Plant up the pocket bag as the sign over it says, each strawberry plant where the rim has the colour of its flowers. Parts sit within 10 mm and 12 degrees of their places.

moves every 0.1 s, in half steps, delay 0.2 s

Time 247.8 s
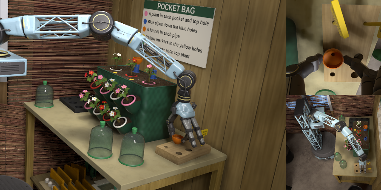C516 R563655630500600500567500426048t500462676i530620661m500534678r470620660e460539654

Ri500492505r500492505
Ri500492505r500492505
R500492500i500492505r500492505
R500476500i500492505r500492505
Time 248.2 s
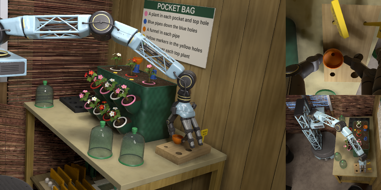C516 R563655630500600500567500426048t500463676i530609669m500534678r470610669e460539654

R499452502
R499432504
R497408509500502500500
R494386517
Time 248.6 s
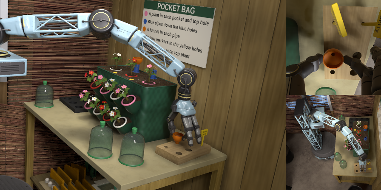C516 R563653630500600500567500426048t500463676i530600674m500534678r470601674e459536654

R491370525500502500500
R491366533499502502500
R487368538499502502500
R483370543499502502500
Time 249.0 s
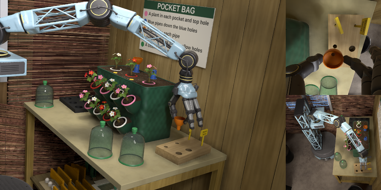C516 R562629633500600500566500425047t500463676i530599675m500534678r470599675e455521657

R473374552499504502500
R468380561e458428542
R460390571e451426549
R454398581500502500500e447426549
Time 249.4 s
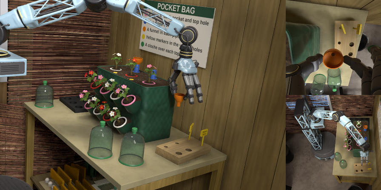C516 R558603642500600500565500424047t500463676i530599675m500534678r470599675e448505663

R445412589500504500500e442428552
R440428600501504503500
R433442606501504503500
R432452610
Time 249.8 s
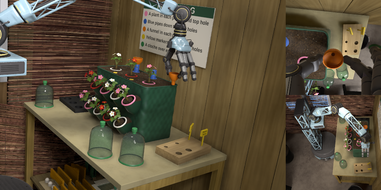C516 R549582658501600500563499422047t500463676i530599675m500534678r470599675e437489673

R434460602499502502500
R442470592499502502500
R456480570
R468486548
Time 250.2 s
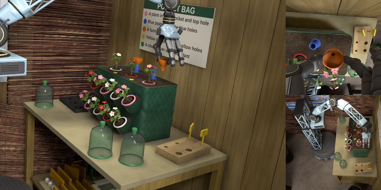C516 R536572680500600500561500421047t500463676i530599675m500534678r470599675e423477684

R483492526
R494496511
R499500502
hold
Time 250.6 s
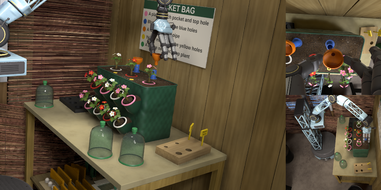C516 R529568691500600500561500421047t500463676i530599675m500534678r470599675e417472688

R500500500500502500500
hold
hold
R496506505
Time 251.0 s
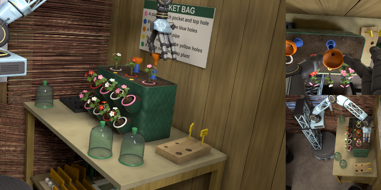C516 R529568691500600500561500421047t500463676i530599675m500534678r470599675e417473689

R495512509
R495516513
R496516511
R497516508
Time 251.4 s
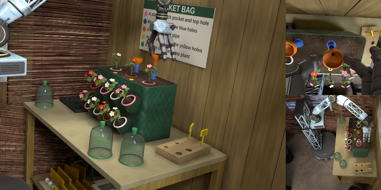C516 R529569692500600500560500420047t500463676i530599675m500534678r470599675e416473689

R499514504
R500514500
R500512500
R500512500
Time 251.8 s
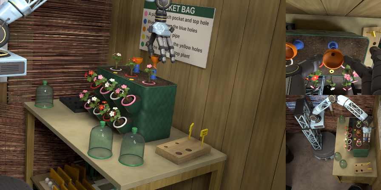C516 R528573693500600500560500420047t500463676i530599675m500534678r470599675e417473690

R500512500
R500518500
R500522500
R500524500
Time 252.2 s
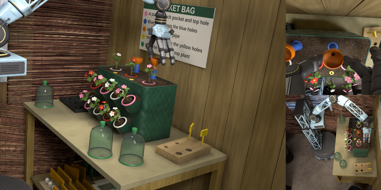C516 R528575693500600500560500420047t500463676i530599675m500534678r470599675e417474690

R500522500
R499518497501500498500
R500512500
R500504500
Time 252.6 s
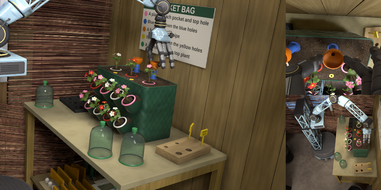C516 R528580693500600500560500420047t500463676i530599675m500534678r470599675e418475691

hold
hold
hold
hold
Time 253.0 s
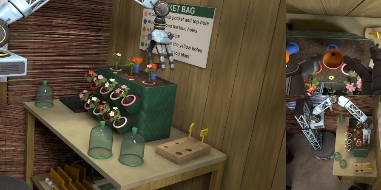C516 R528582693500600500560500420047t500463676i530599675m500534678r470599675e418475691

hold
R498500499
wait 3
Rt500504499m500494499
Rt500499500m500499500
Rm500501500
hold
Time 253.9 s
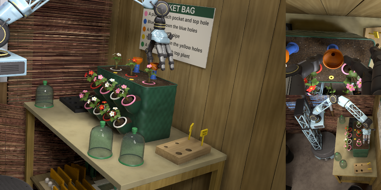C516 R528582693500600500560500420048t500462676i530599675m500534678r470599675e418475691

Rt500499500m500501500
Rm500501500
Rt500495500i500502499m500505500r500502499
Ri500513492r500513492
Rt500497500i500519487r500515491
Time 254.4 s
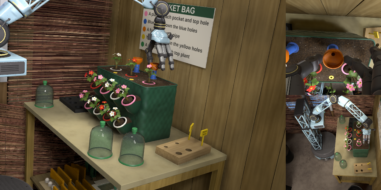C516 R528582693500600500560500420052t500461676i530599675m500536678r470599675e418475691

Ri500519487r500514490
R500492500t500497500i500513490m500503500r500511492
R500478500t500494500i500508494m500506500r500510492
R501462498i500503497r500510491
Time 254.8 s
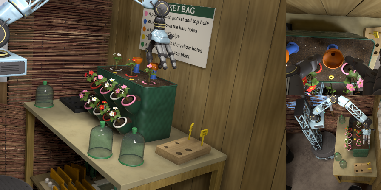C516 R528582693500600500560500420060t500457676i530619662m500540678r470614666e418475691

R504452495i500505496m500504500r500505496
R519456481498496499500t500505500m500495500r500504496
R539470461498492499500t500509500i500503497m500490500r500504496
R562492439499488497500t500512500m500488500
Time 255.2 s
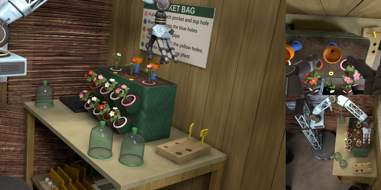C516 R529574693501600500560500420070t500452676i530623659m500546678r470621660e417474690

R576514423501486498500t500512500m500488500e561548464
R582534417499484497500t500512500m500489500
R584550417499482497500t500501500m500499500
R581560420499482496500t500507498i500497502m500490497r500497502
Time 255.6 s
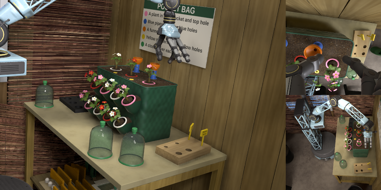C516 R541573680501600499567498426044t500465676i530625657m500532678r470624657e425479684

R577568421500484494500t500501500i500501500m500498500r500501500
R574576428500484494500t500504501i500501499m500496501
R570582433499484496500t500503501
R565592440498484495500t500503500m500495499r500499501
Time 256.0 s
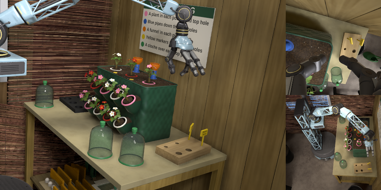C516 R557586663504600499576496435032t500470675i530624658m500525677r470624657e440494674

R558602448498484495500t500511497i500495504m500483494r500494505
R551610458498484493500t500501500i500501500m500501500r500499500
R545616467500484494500r500501499
R536610475499484496500
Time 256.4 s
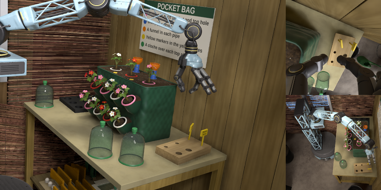C516 R570605651505600498583494444016t500476675i530622659m500516675r470622659e451513664

R529596483499488496500r500502499
R521574488498490495500
R513550492
R510528497499496497500
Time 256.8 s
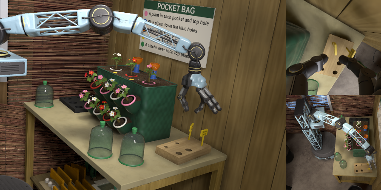C516 R577626646508600498588492453027t500473676i530625656m500524678r470625656e458532657

hold
hold
hold
hold
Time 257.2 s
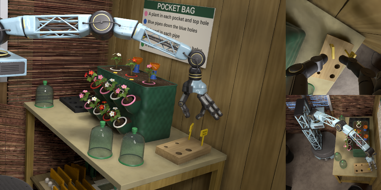C516 R579631645509600497589491455028t500473676i530625656m500524678r470625657e459539656

R501510498500498500500
R501522498500496500500
R503540497500496500500
R503548497500496500500t500502500m500499500
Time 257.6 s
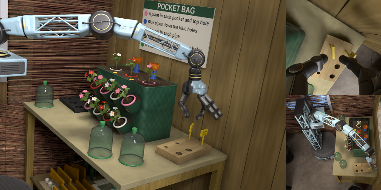C516 R579631645509600497589491456028t500473676i530625656m500524678r470625657e459539656

R503546497i500499501m500497499
R503536499t500506498i500495504m500491497r500497502
R500530500t500502500i500499500m500498500r500499500
R500524500t500502500i500500499m500498500
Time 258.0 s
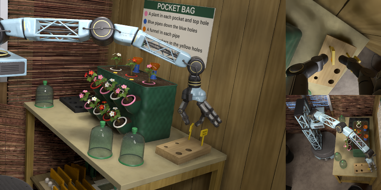C516 R579640645509600498590491458026t500474676i530625657m500524678r470625657e461545654

Rt500508498i500497503m500489497r500497503
Rt500501501i500502499m500500501r500502499
Rt500504499i500499501m500495499r500499501
Rt500498501i500502498m500504502r500502498
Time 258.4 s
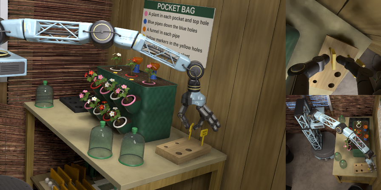C516 R580645644509600498590491458011t500480675i530622659m500514676r470622659e461549654

Rt500502501i500502498m500499502
R500500500t500503501m500499502
Rm500496501
Rt500505500m500495500
Rt500505500m500494500
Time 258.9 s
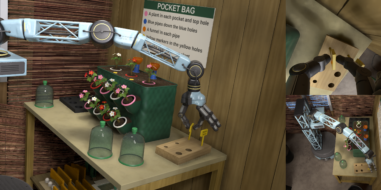C516 R580645644509600498590491458011t500481676i530624657m500516678r470624657e461549654

Rt500501500m500498499
Rt500509496i500497503m500485493r500497503
Rt500517492i500493506m500473485r500493506
Rt500522488i500493506m500466480r500493506
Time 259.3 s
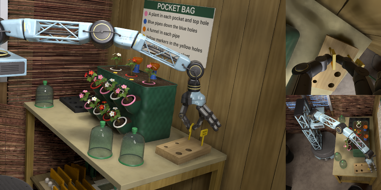C516 R580645644509600498590491458005t500484676i530624657m500512679r470624657e461549654

Ri500492506r500492506
Rt500522489i500492506m500466481r500492506
Rt500521490i500492506r500492506
Ri500492505r500492505
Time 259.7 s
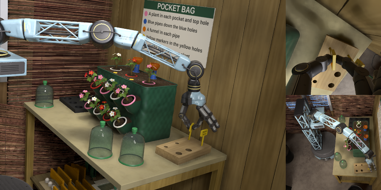C516 R580645644509600498590491458001t500486675i530617663m500511677r470617663e461549654

Ri500492505r500492505
R500490500i500492505r500492505
R500476500i500492505r500492504
R499458502
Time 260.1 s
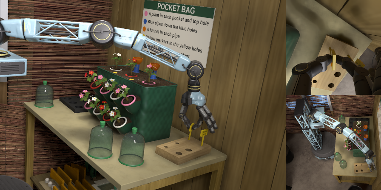C516 R580645644509600498590491458001t500486675i530607670m500511677r470607670e461549654

R497446501
R492436499500504500500i500499500r500495502
R482428498500514500500
R467422497500526500500i500499500e480404533
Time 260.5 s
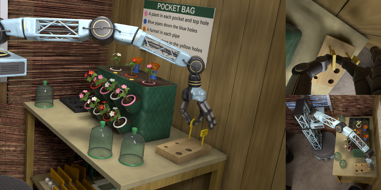C516 R579638645509600498590491458001t500486675i530599675m500511677r470599674e460544655

R455420497500534500500i500497501e470394543
R448418497500540500500
R446418496499542502500i500497501
R446420496499544502500
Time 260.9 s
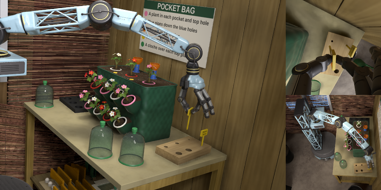C516 R574623644509599497583490444001t500486675i530598675m500511677r470595676e456525661

R446424496499544502500
R444424497499544502500
R444422495499544502500
R444424497499544502500
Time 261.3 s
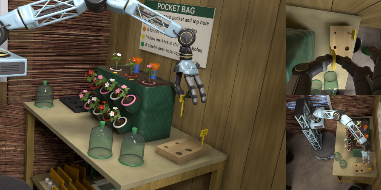C516 R564609643508599494565490424001t500486675i530595676m500511677r470595676e448506668

R444424497499544502500
R444426497499544502500
R444426497499544502500
R441428498499544502500
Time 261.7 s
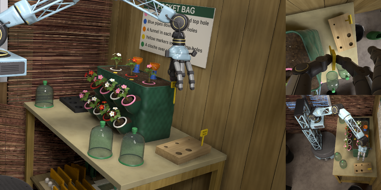C516 R553593643506600492538491408001t500486675i530595676m500511677r470595676e438491673

R441430500499544504500
R437436505499544504500
R433446510499546502500
R426460518499546502500e446460538
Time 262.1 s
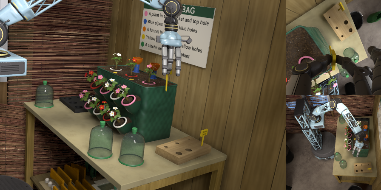C516 R539577642503600491504491401001t500486675i530595676m500511677r470595676e428480678

R422472528499546502500e444466544
R422486536499546502500
R422492540499546502500
R427494546499546502500
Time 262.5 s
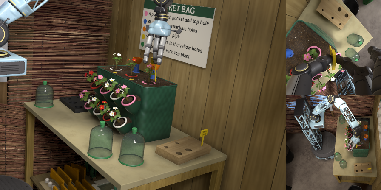C516 R524568646500600491472491404001t500486675i530595676m500511677r470595676e417471685

R437498558499546504500
R450502569499546504500
R464504578499546502500
R477502579499542502500
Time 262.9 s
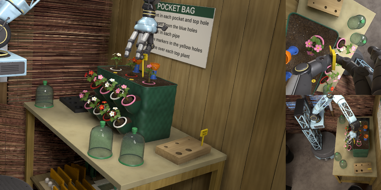C516 R509567655497600491443491419001t500486675i530595676m500511677r470595676e405466694

R486502571499536502500
R491502556499526502500
R496502537502516501500
R498500523502510501500
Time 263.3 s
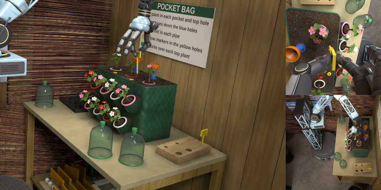C516 R504567671494599492421490439001t500486675i530595676m500511677r470595676e400467703

hold
R499500502
hold
hold
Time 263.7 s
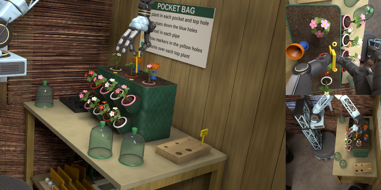C516 R503567676493599493416490446001t500486675i530595676m500511677r470595676e399468706

R498506495501498503500
R493510489502494505500
R489514483503492510500
R487512483504492512500
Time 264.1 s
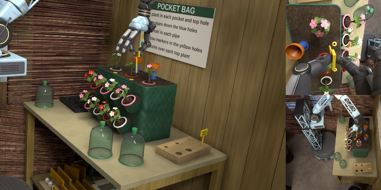C516 R503568676492599493417490446001t500486675i530595676m500511677r470595676e400468705

R490514486503494510500
R493512489502496507500
R496512494
R498512499
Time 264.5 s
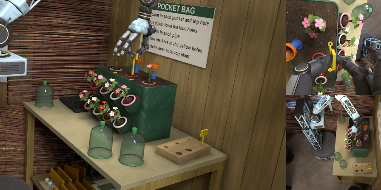C516 R501570672485599495420485442001t500486675i530595676m500511677r470595676e403469703

R500514500
R500512500
R501512498
R501510498
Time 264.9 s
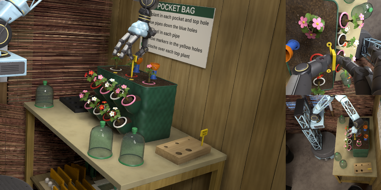C516 R500573672484599495421484441001t500486675i530595676m500511677r470595676e404470703

R498514499
R498518499
R500520500
R502518501
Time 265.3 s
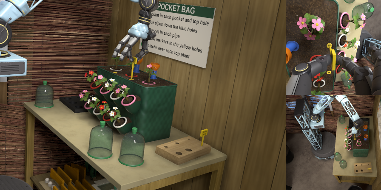C516 R500576672484599495421484441001t500486675i530595676m500511677r470595676e405471703

R500516500
R499514502
hold
R500504500
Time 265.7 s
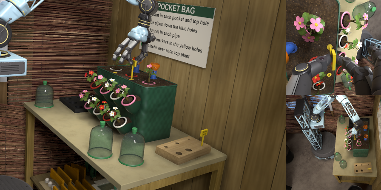C516 R500579672484599495421484441001t500486675i530595676m500511677r470595676e406472704

hold
hold
R499514502
R499526502
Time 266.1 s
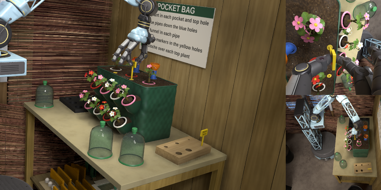C516 R500580672484599495421484441001t500486675i530595676m500511677r470595676e406472704

R500536500
R501536498
R498532499
R498526499
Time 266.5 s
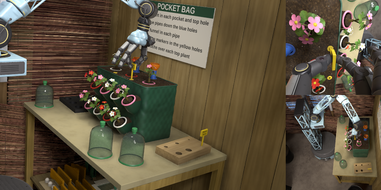C516 R500583672484599495421484441001t500486675i530595676m500511677r470595676e407474705

R500514500
hold
hold
R499506502t500511495m500482492
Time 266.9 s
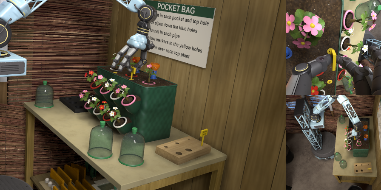C516 R500588672484599495421485441001t500486675i530595676m500511677r470595676e409475705

R499504502t500499500m500499500
R500502500m500501500
Rt500499500
hold
Rt500499500m500500499
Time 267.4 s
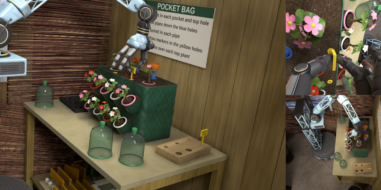C516 R500588672484599495421484441004t500485675i530595676m500512678r470595676e408475705

Rt500496500m500503500
Rt500495500m500503500
hold
R500498500t500498500i500514493m500502500r500514493
R502484501t500496501i500520489m500506500r500520489e496498505
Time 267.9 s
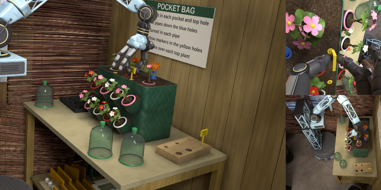C516 R500588672484599495421484441010t500482675i530595676m500515678r470595676e409475705

R504466501t500493501i500522486m500508500r500520488
R506450502500498500500t500494501i500515489r500515489
R513442498503494499500i500510492r500510492
R532436492506484496500i500506495r500507494
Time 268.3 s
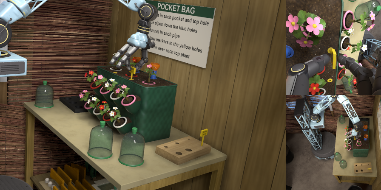C516 R500585672484599495421484441020t500477676i530613666m500521678r470613666e408475706

R551436486506472494500i500504497
R572450476510464491500
R583468468510460489500i500501499
R588490461510460489500r500501499
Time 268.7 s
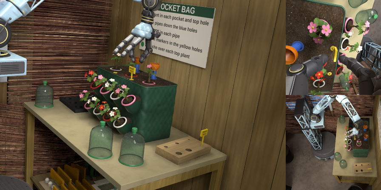C516 R505574671486599496425487435027t500474676i530623658m500524678r470623659e408471701

R590504460509460486500
R589522459507460486500i500503497
R585536458507460486500
R578552460505460485500
